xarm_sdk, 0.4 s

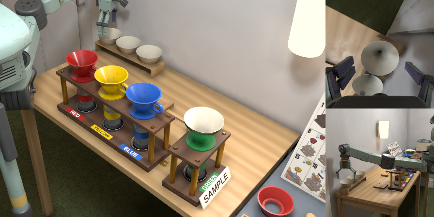R 834 243 117, 0 0 -100, 90 43 0, 120. Base. Camera -206 -883 906, 62 48 -62, 65 -76 6
arm.set_servo_cartesian([833.8, 243.1, 116.8, 180.0, 0.2, 115.3])
arm.set_gripper_position(850)
base.move(0.0, 0.0, 0.0)

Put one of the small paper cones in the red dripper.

arm.set_servo_cartesian([835.1, 243.6, 93.7, 180.0, 0.2, 115.3])
base.move(0.0, -0.1, 0.0)
